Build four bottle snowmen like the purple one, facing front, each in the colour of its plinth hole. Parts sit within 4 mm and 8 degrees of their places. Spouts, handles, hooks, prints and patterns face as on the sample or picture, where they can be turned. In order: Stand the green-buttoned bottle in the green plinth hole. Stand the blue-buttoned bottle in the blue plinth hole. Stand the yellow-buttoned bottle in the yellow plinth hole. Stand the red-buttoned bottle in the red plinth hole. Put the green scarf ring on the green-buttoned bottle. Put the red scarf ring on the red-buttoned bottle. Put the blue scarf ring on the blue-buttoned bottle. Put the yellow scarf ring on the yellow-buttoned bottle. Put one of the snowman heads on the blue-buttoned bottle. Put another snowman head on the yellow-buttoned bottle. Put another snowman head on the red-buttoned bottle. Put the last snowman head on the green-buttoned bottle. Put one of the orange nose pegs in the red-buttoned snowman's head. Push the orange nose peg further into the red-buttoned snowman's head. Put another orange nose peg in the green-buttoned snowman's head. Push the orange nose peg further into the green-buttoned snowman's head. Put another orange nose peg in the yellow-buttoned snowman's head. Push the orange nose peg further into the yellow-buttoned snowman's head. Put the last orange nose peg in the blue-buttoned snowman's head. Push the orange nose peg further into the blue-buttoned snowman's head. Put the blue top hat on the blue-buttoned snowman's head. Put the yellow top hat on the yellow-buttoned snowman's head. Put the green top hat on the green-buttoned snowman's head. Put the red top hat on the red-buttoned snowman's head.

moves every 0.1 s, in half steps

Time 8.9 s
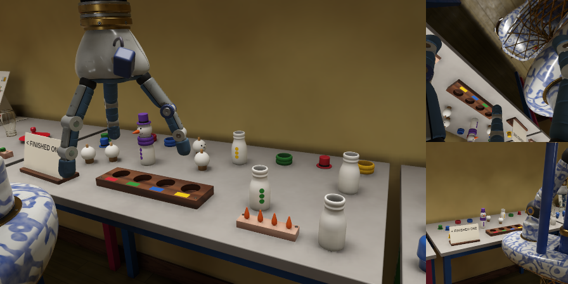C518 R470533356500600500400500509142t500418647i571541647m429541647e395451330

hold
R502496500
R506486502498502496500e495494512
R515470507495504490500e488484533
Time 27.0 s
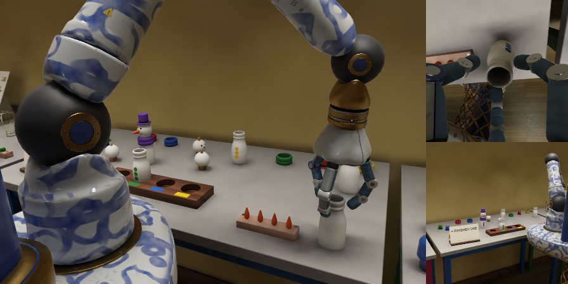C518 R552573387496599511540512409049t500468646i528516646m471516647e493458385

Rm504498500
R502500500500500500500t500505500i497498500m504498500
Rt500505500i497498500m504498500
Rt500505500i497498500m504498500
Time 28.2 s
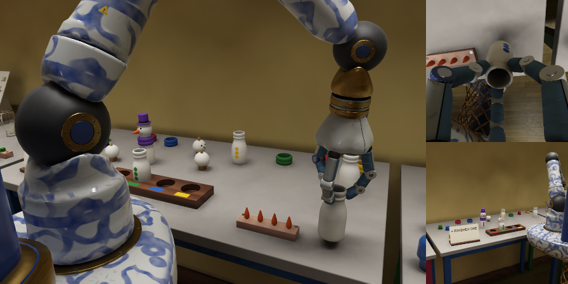C518 R553569387496599512539512409028t500481645i521512646m481512645e491456384

hold
Rt500518491
R498496502
R495478512500498500500
R488460527500494500500
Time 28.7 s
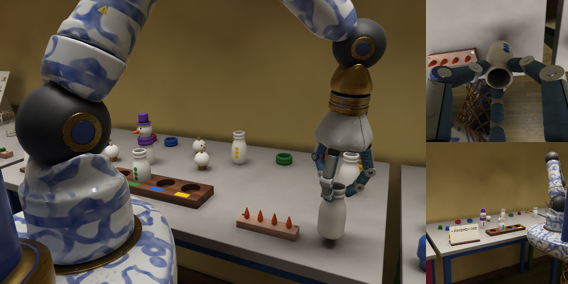C518 R552567388496599512540512409028t500481645i521512646m481512645e490455384

R473458550500476498500
R461464571500456494500
R453472577499444492500
R451480573499436492500i474487485m524485486
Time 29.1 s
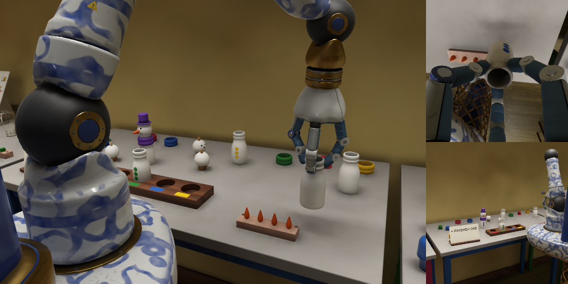C518 R545559402497599510564510424028t500481645i521512646m481512645e480451383

R452486567499432492500
R454490561498430494500
R454492555498428494500
R453492551498428494500
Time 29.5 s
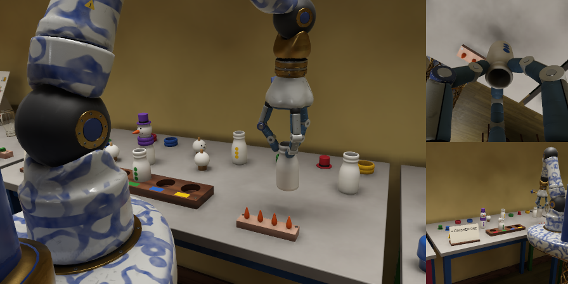C518 R534556416498600507595504468028t500481645i521512646m480512646e474449382

R453492545498428494500
R455496543498428494500
R455496541498426496500
R452496537498426496500
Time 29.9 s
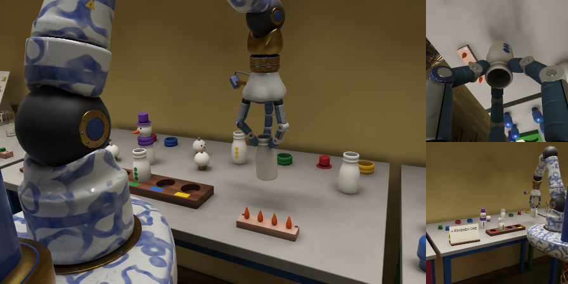C518 R524555425500600505597499524028t500481645i521512646m480512646e470447382

R452496535498428496500
R452496535498428496500
R452498533496426498500
R450498531496426498500
